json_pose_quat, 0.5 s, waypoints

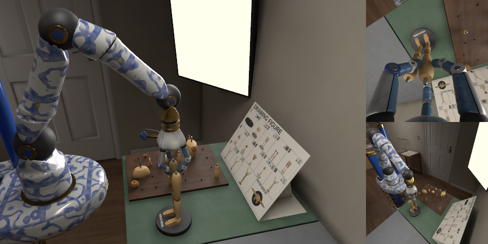R 453 -16 227, 2 -4 -100, 80 59 -1, 26, tips 0 -21 146, 17 9 146, -20 11 146. Base. Camera 334 -773 828, 18 85 -49, 98 -21 -2
{"arm": {"position": [0.453, -0.016, 0.227], "rotation": [0.015, 0.450, 0.893, -0.013], "gripper": 0.026, "thumb": [0.000, -0.021, 0.146], "index": [0.017, 0.009, 0.146], "middle": [-0.020, 0.011, 0.146]}, "base": [0.000, 0.000, 0.000]}

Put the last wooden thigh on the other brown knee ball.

{"arm": {"position": [0.453, -0.017, 0.219], "rotation": [0.011, 0.450, 0.893, -0.009], "gripper": 0.012, "thumb": [0.000, -0.012, 0.142], "index": [0.005, 0.003, 0.140], "middle": [-0.006, 0.004, 0.140]}}
